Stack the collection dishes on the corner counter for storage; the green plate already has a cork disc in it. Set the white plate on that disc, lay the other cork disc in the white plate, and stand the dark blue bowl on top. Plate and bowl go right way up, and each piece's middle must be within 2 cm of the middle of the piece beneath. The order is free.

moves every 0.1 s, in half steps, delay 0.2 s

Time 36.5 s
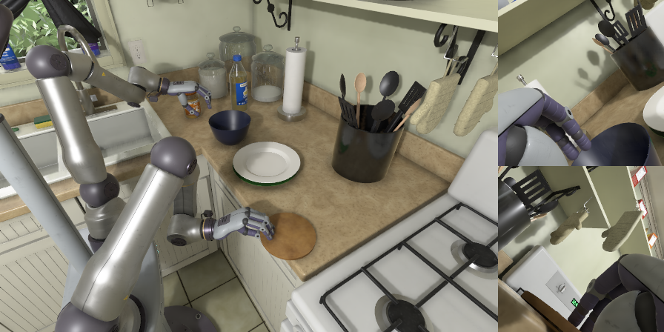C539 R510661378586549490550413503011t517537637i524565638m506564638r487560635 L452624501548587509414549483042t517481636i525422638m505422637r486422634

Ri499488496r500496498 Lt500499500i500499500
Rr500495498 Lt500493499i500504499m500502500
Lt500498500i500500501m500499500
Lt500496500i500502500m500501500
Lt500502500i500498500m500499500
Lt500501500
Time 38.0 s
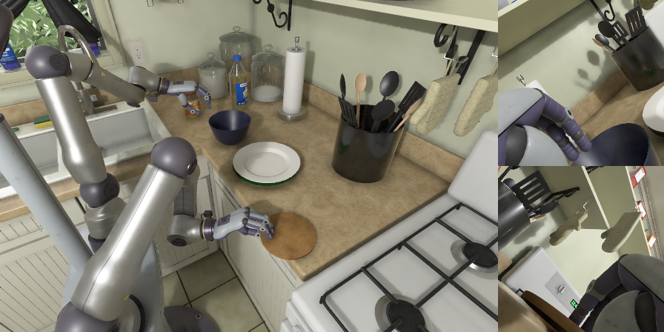C539 R510660378587549490549413504008t517539636i524565638m506564637r487560634 L452624501548587509414549483035t517474636i525423638m505423638r486422634

R498430511499498494500
R497416519497498493500 L502504501
R496418538497494493500t500514496r500498499 L501506498
R494426559499492494500 L503508499
R491438574501490496500 L502506501
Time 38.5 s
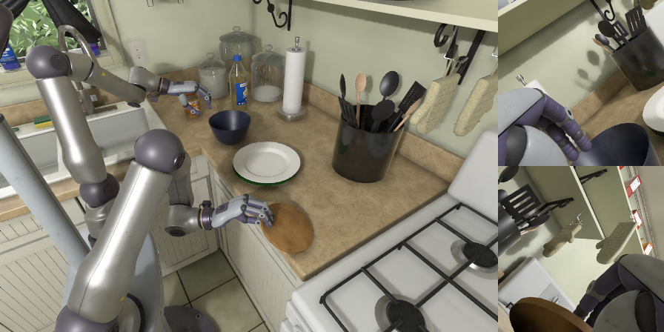C539 R509642383589544491545411506005t517541636i524563638m506562636r488558633 L452625501548587509414549483035t517474636i525423638m505423638r486422634

R490448583499488497500 L502508501
R490458587501488498500 L502508501
R490468590501488498500 L504510501
R491482595499486497500 L504510501
R490492597499486497500 L503508499
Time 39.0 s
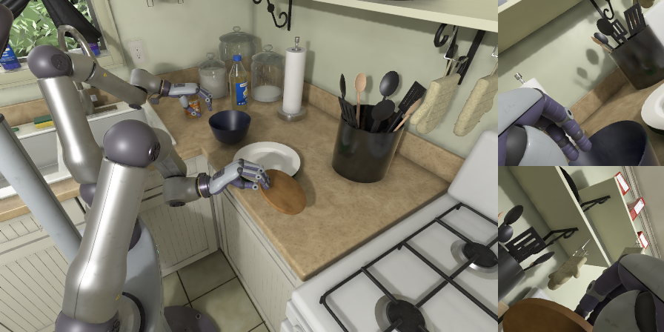C539 R507629406591542500542410510005t517541636i524563638m505562636r488559633 L453627501548587509414549483035t517474636i525423638m505423638r486422634

R490500597501486498500 L502508501
R490502597501486498500 L502508501
R490506597501488498500 L502508501
R490510594501488498500 L503506499
R490514590501486498500 L503506499
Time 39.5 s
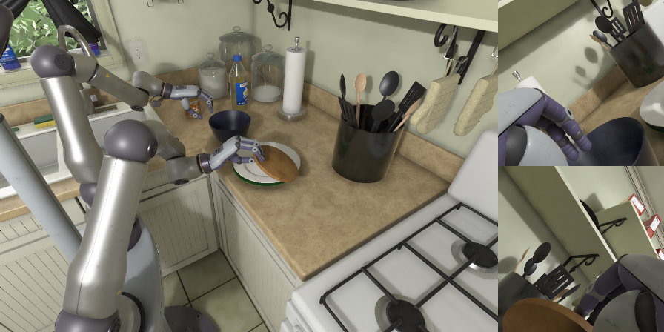C539 R505628432591541510539409515005t517541636i524563638m505562636r488559633 L453629501548587510414549483035t517474636i525423638m505423638r486422634

R491516581501488498500 L502504501
R495514564500490500500 L502502501
R496512548500492500500
R498506525t499513496i499489496m500497499
L500502500
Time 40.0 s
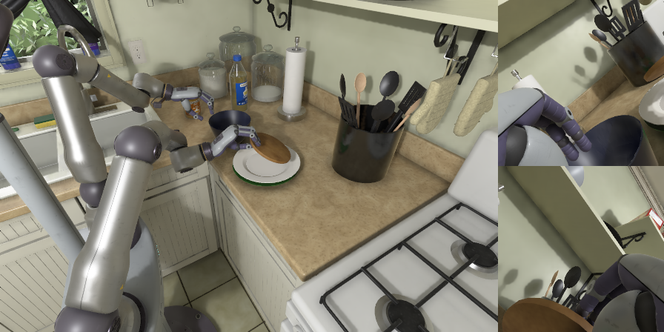C539 R503631452590541518538409518005t517541636i524563638m506562636r488559633 L454630501548587509414549483035t517474636i525423638m506423638r486422634

hold
hold
R499516497 L506520502
R498532496 L512540503
R498540496 L517550504
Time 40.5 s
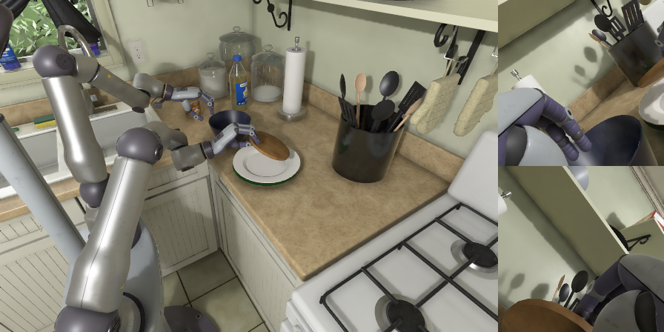C539 R502633454589540519537409518005t517541636i523563638m505561637r488559633 L454632501548587509414549483035t517474636i525423638m506423638r486422634

R496538495 L516550501
R496536495499500502500 L513542502
R493532496498500503500 L511532502
R493526496498500506500 L509526501
R494520498498500506500 L506518502
